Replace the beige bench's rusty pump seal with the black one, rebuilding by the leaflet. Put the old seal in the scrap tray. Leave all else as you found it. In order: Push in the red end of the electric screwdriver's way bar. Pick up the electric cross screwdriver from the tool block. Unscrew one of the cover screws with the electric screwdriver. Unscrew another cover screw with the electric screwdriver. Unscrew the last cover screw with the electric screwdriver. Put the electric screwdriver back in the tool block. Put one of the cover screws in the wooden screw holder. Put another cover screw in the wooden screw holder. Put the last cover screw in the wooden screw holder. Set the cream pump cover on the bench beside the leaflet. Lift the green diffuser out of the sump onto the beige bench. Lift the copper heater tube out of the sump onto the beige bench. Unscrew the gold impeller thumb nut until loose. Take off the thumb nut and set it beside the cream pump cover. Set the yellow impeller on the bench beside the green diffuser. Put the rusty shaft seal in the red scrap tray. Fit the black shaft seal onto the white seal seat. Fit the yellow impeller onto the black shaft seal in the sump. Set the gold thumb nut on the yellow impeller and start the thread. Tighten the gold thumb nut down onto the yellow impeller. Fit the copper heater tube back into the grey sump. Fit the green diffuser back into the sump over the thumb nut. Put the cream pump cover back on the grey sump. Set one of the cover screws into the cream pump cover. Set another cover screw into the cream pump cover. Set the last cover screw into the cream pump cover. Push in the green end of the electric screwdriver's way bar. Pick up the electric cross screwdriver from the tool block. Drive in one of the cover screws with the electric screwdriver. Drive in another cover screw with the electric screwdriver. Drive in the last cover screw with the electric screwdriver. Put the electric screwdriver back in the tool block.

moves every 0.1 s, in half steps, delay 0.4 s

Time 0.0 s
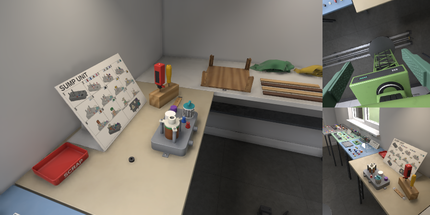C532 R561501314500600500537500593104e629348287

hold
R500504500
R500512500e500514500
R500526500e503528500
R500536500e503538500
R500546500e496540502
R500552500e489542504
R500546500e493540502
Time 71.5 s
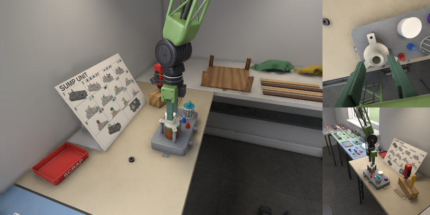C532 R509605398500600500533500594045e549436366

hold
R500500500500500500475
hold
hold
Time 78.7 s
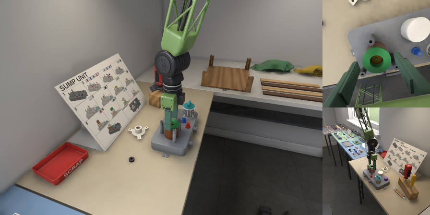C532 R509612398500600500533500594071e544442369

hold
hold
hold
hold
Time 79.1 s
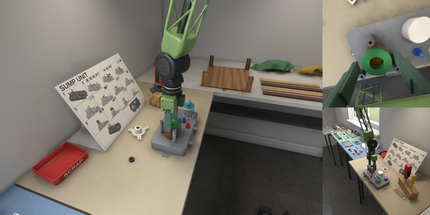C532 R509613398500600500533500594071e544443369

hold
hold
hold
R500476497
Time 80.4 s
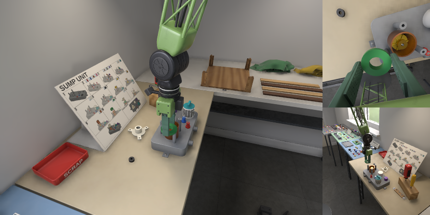C532 R505606379500600501533500594057e542436357

R493570469
R498574483
R499566494
R498550499
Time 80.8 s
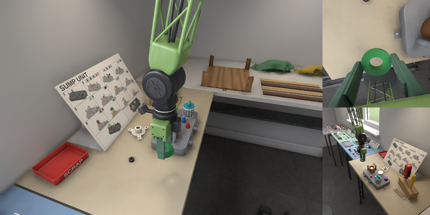C532 R502613360500600500533500594057e533438345

R500526500
hold
R502500501
hold
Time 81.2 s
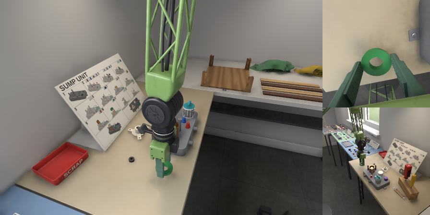C532 R501628356500600500533500594057e522450347

hold
hold
hold
R500512500
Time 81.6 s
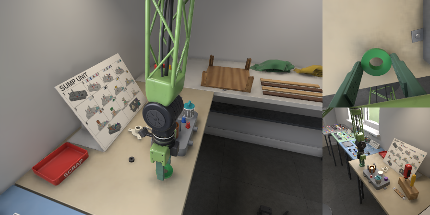C532 R501630356500600500533500594057e519453348

R500522500
R497522500
R500514500
R500508500
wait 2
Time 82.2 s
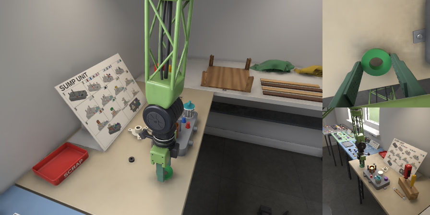C532 R501633357500600500533500594057e518455348

hold
R500500500500500500514
hold
hold
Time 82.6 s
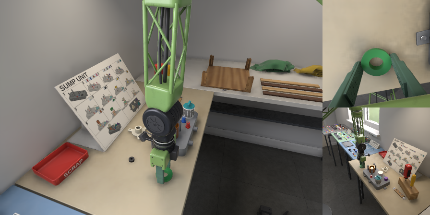C532 R501635357500600500533500594057e517457349

hold
hold
hold
hold
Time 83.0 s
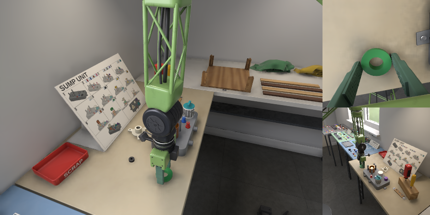C532 R501635357500600500533500594065e517457349

hold
R500478500
R500452500
R502430501
R502420507
R504420521
R508426539
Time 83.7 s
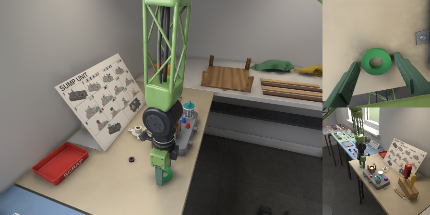C532 R501633357500600500533500594071e518455348

R513444565
R518460585
R519478596
R518490600
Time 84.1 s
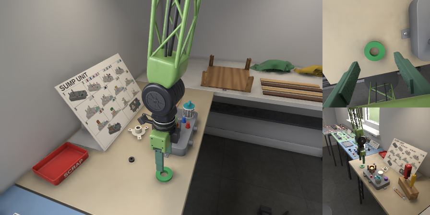C532 R502616359500600500533500594071e529441345

R519496603
R521498597
R514512569
R506524538
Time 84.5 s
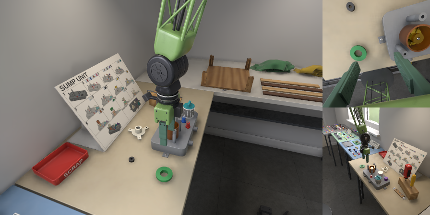C532 R505607376500600500533500594071e541436353

R502518514
hold
R500500500
hold
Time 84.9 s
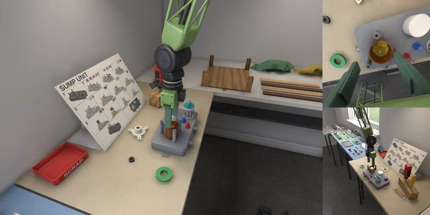C532 R509607396500600499533501594071e546438366

hold
hold
hold
hold
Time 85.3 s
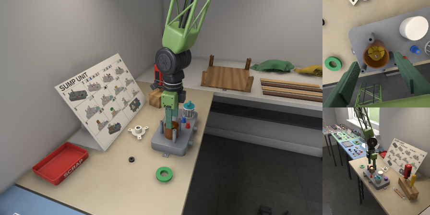C532 R509609398500600500533500594071e546440368

R498512499
R498526499
R498534499
R500532500
R500528500
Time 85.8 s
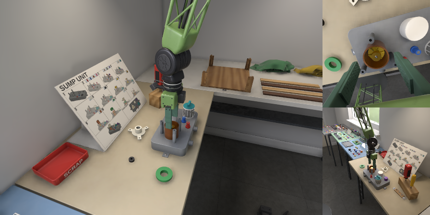C532 R509610398500600500533500594071e546440368

R500522500
R500510500
hold
R500500500500500500477
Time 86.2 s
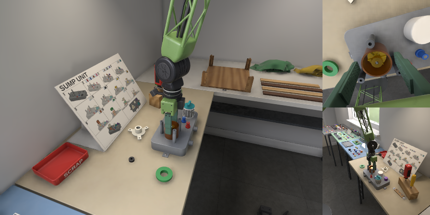C532 R509617398500600500533500594071e542445371

hold
hold
hold
hold
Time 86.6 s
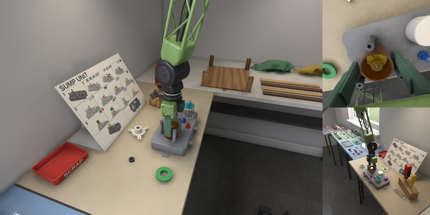C532 R509619398500600500533500594071e541447372

hold
hold
hold
R500480500
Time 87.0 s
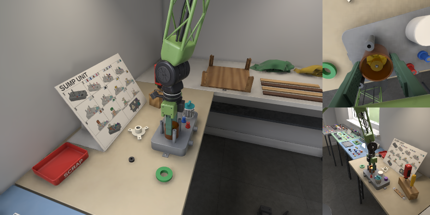C532 R509619398500600500533500594057e541447372

R500458500
R501444498
R499438502
R494430508
R488430521
R472460549
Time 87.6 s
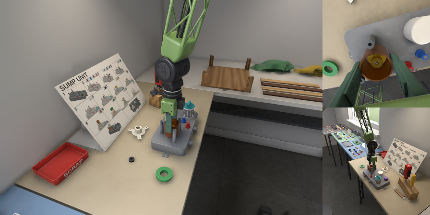C532 R509614398500600500533500594057e543444370

R456496577
R447520588
R448526586
R448528586
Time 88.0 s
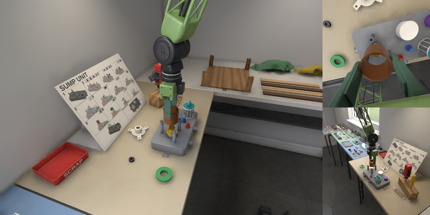C532 R508599400500600500533500594057e550435365

R449532589
R451538586
R453546577
R463560557
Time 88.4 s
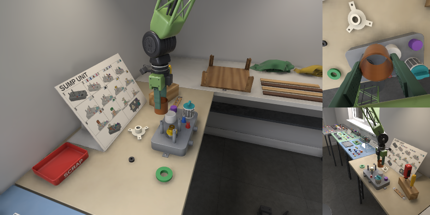C532 R497601418500600499533500594057e547444374

R478568538
R490562520
R497550508
R499526502
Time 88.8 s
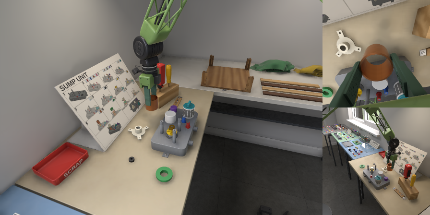C532 R486610437500600499533501594057e540459385

R500508500
hold
hold
hold
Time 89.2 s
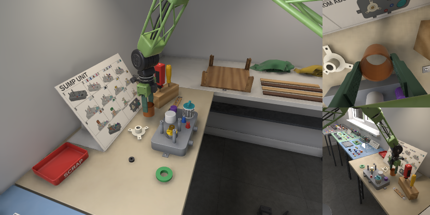C532 R483623442500600500533500594057e536470391

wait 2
R500512500
R500522500
R500522500
R500514500
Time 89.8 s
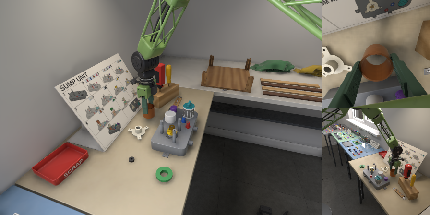C532 R483624442500600500533500594057e535471391

hold
hold
hold
R500500500500500500514
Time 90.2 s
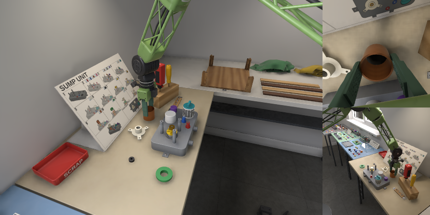C532 R483628442500600500533500594057e534474392

hold
hold
hold
hold
hold
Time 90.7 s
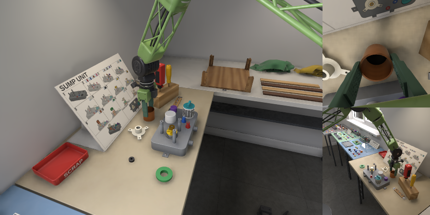C532 R483629442500600500533500594057e534474393

R500482500
R501460498500502500500
R504442495500508500500
R503438492500516500461
R509454482500534500500
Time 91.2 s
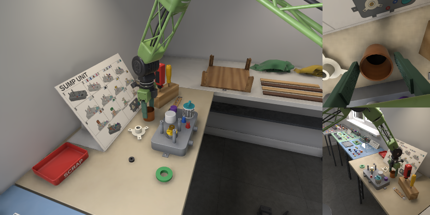C532 R483628442500600500533500594071e534474393

R516476472500554500500
R519490469498562499500
R519494469498564499500
R519494469500564500500
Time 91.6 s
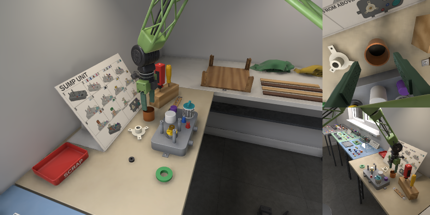C532 R483616441500600500542500591063e537466389

R520494468500562500500
R519492466500562500500
R517492468500562500500
R519496469500562500500
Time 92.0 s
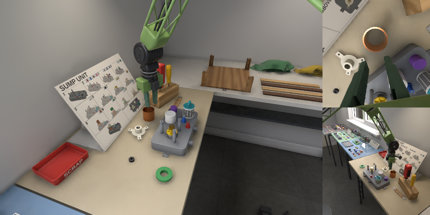C532 R488614434500600500579500561032e539460385

R519496469500564500500
R519492466498564499500
R520492468498562499500
R519494469500562500500
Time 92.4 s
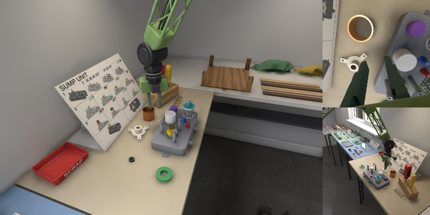C532 R492612427500600500599500517032e541455382

R519494469500564500500
R520494468500564500500
R519494469500562500500
R519494469500562500500
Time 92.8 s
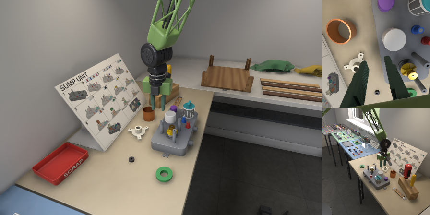C532 R496611419500600500595500469032e542451378

R517494468500564500500
R517492468500564500500
R520494468500562500500
R519494469500562500500
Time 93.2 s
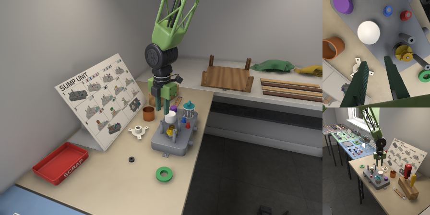C532 R501610412500600500569500428032e544447375

R519494469498562499500
R520498468497564500500
R518504471500560500500
R510520480500540500500
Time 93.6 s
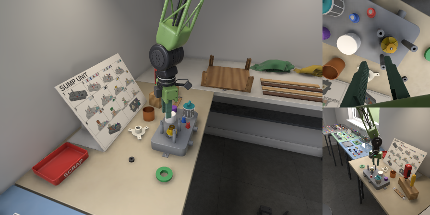C532 R505608405500600501527501404032e545443371

R506534489500520500500
R502526497
R501508498
hold
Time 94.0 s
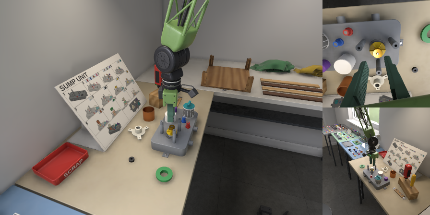C532 R509608399500600500482500402032e546440368

hold
hold
hold
hold
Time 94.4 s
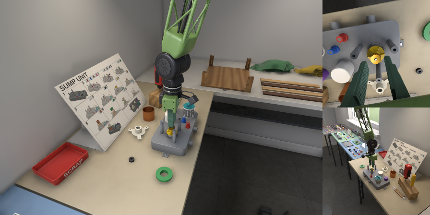C532 R509613398500600500476500403032e544443369

R500514500
R500528500
R499532502
R500524500
R500512500
hold
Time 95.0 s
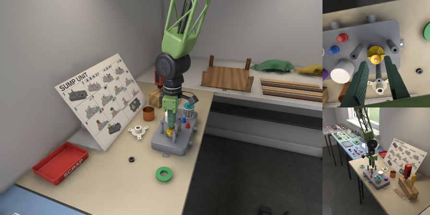C532 R509614398500600500476500403032e543444370

hold
R500500500500500500480
hold
hold
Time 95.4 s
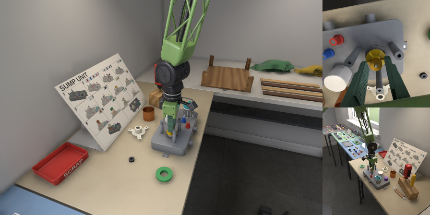C532 R509619398500600500476500403032e541448372

hold
hold
hold
hold
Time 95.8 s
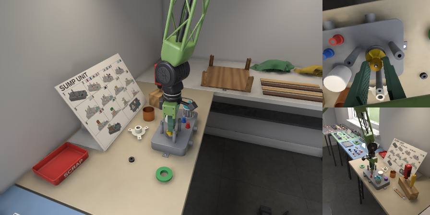C532 R509619398500600500476500403022e540448372

hold
R501500498500476500500
R501500498500450500500
R500500500500434500500
R500500500500426500500
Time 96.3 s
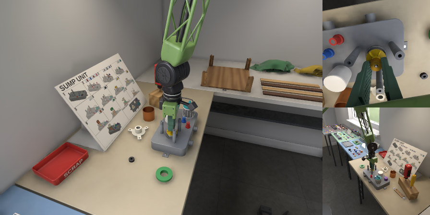C532 R509619398500600500476500403020e540448372

R498500499500422500500
R498500499500420500500
R498500499500420500500
R500500500500422500500
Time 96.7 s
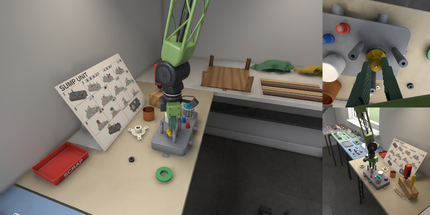C532 R509619398500600500516500401020e541448372

R500498500500422500500
R498498499500422500500
R498498499500422500500
R498498499500420500500
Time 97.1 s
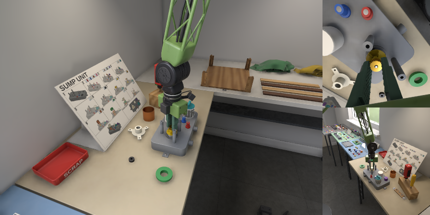C532 R509619398500600500570500428020e541448372

R500498500500420500500
R498498499500422500500
R498498499500422500500
R498498499500420500500
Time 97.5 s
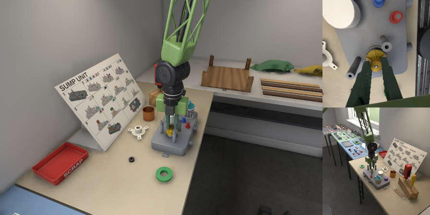C532 R509619398500600500598500481020e541448372

R500498500500420500500
R500498500500422500500
R500498500500422500500
R498498499500422500500
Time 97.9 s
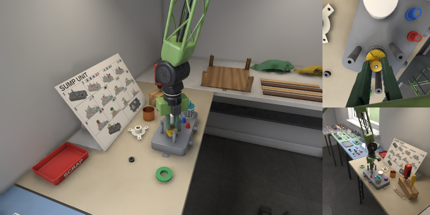C532 R509619398500600500591500540020e541448372

R498498499500422500500
R500498500500420500500
R500498500500420500500
R500498500500422500500
